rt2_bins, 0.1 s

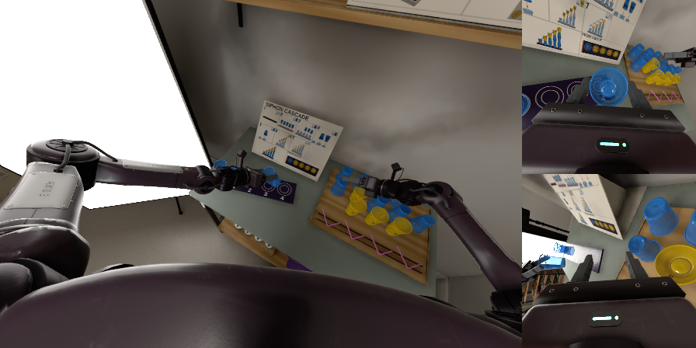R 555 -337 930, 55 60 -59, 15 -76 -63, 60. L 539 15 961, 52 -67 -53, -56 -73 39, 69. Base. Camera 127 5 1563, 56 5 -83, 9 -100 0

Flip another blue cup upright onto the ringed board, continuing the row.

0 134 124 123 104 121 147 116 133 141 121 146 133 138 97 128 128 128
